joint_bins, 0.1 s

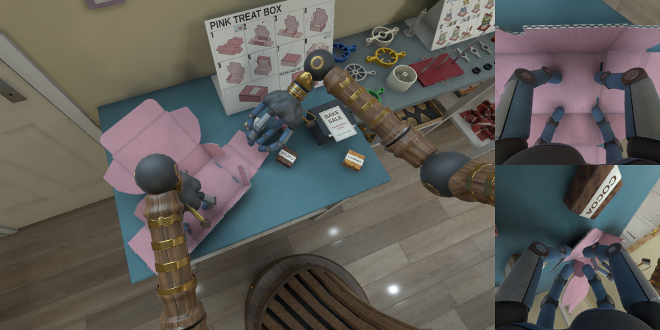R joints 70 26 -68 87 74 -92 -83, 621 -241 54, 6 76 -65, 5 64 76, 38, tips 0 -30 180, 28 0 178, 0 28 178, -27 0 179. L joints 15 22 -45 93 16 -107 -9, 626 54 20, 1 0 -100, -74 67 0, 92, tips 0 56 179, 54 2 178, -1 -56 178, -57 1 179. Torso joints 461. Base. Camera 388 53 763, 26 -28 -93, -71 -71 2

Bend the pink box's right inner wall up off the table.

126 128 131 123 137 127 124 47 128 129 128 128 128 128 128 128 128 128 128 128 128 128 128 128 128 128 128 118 128 128 128 128 128 128 128 128 128 128 128 128 128 128 128 128
